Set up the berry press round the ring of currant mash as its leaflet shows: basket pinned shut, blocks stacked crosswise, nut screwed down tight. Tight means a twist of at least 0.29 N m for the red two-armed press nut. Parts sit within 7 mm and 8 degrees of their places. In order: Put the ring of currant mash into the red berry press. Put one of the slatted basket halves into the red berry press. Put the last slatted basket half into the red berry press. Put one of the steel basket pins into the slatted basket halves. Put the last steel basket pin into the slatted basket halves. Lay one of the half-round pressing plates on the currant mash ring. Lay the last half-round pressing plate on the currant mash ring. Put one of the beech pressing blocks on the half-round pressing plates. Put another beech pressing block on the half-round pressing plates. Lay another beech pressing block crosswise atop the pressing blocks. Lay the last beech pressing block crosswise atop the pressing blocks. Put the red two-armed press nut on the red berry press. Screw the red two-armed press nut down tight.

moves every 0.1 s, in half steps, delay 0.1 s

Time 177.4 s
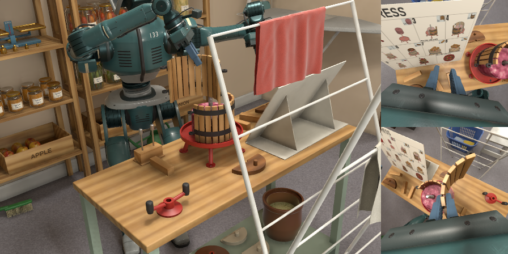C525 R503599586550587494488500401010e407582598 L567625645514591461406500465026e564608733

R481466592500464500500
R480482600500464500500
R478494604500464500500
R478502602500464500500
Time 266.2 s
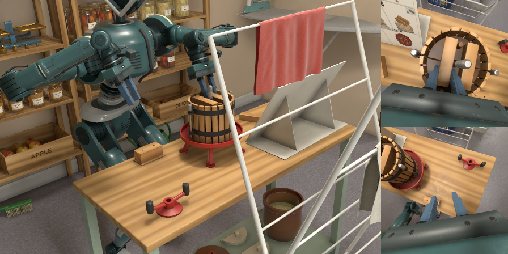C525 R450625567540591487469500405036e360605561 L514642613527591469424500435027e535606694

hold
hold
L502504500500500500515
L502504500500500500509
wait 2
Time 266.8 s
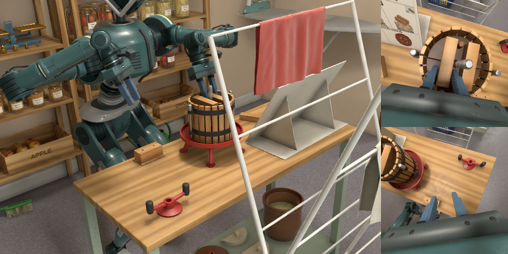C525 R450625567540591487469500405036e360605561 L514643613527591469424500435036e535606694

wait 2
L500492500
L500482500
L498466500
L498454500
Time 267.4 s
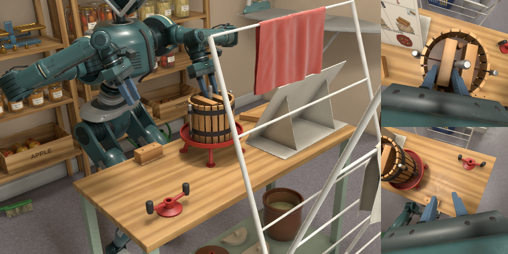C525 R450625567540591487469500405036e360605561 L514640613527591469424500435036e535605694

L502442502
L505436505
L510436515500498500500
L518444528500494500516
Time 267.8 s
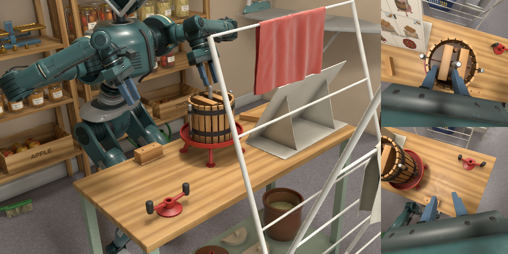C525 R450625567540591487469500405036e360605561 L515627613527591469424500435036e534599694

L533456548500492500500
L543470563500492500500
L551486574502490500500e518478582
L554496581502490500500e515482595
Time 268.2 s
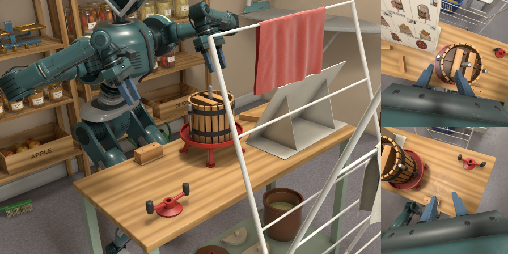C525 R450625567540591487469500405036e360605561 L522619625528591470428499431052e537595702

L555500585500490500500e511500593
L554506583500490500500
L551518574502490500500
L546536566502490500500
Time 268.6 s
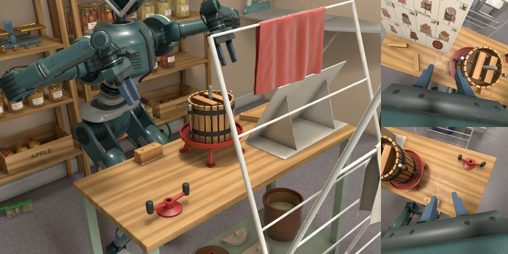C525 R450625567540591487469500405036e360605561 L534619643531591472434499425052e539594723

L538556557500488500500
L533572550500488500500
L531582544502490500500
L528586542502490500500
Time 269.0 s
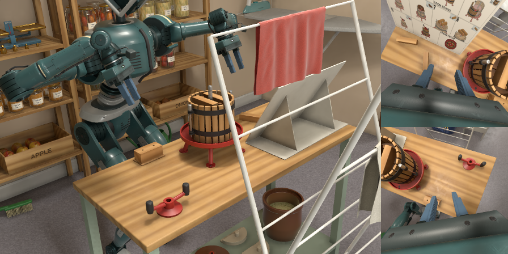C525 R450625567540591487469500405036e360605561 L543633655533591475440500420052e539601738

L526588541500490500500
L526590541500490500500
L526588541500490500500
L526586541500488500500
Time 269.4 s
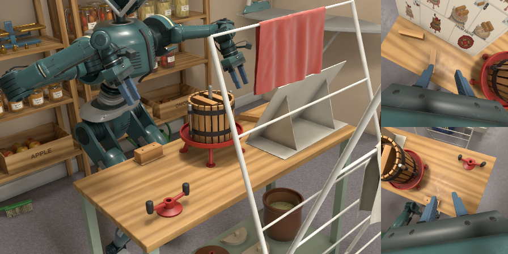C525 R450625567540591487469500405036e360605561 L549652664534591478446500416052e536610748

L523578537500490500500
L519566532500492500500
L513548522
L510530513500496500500
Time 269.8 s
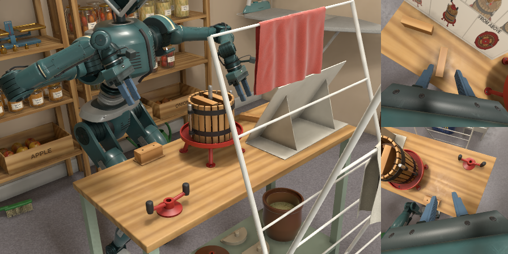C525 R450625567540591487469500405036e360605561 L553668672536591481452500412052e532616756

L505514505
hold
hold
hold
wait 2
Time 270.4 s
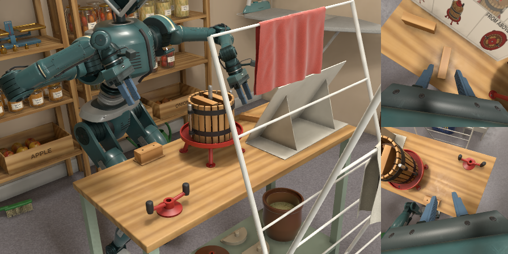C525 R450625567540591487469500405036e360605561 L554671673536591481453500412052e532618757

hold
L500508500
L500518500
L500534498500502500500
L500544498
L498554498
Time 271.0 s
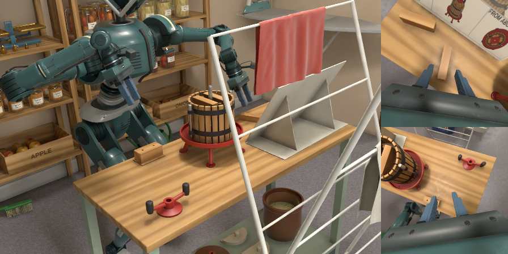C525 R450625567540591487469500405036e360605561 L554675672536591481453500412052e531619757

L500556498
L500548500
L500536502
L498522500498500500500
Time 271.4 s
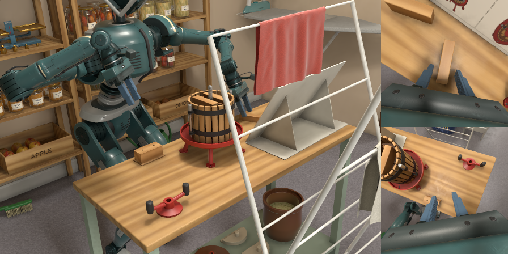C525 R450625567540591487469500405036e360605561 L554686672536591481452500412052e531624756

L498512500
L500506500
hold
hold
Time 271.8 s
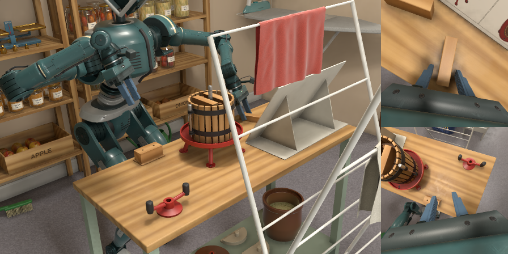C525 R450625567540591487469500405036e360605561 L554690672536591480452500412052e531625756

L500498500500500500460
L500498500500500500460
L500500500500500500460
L500500500500500500460
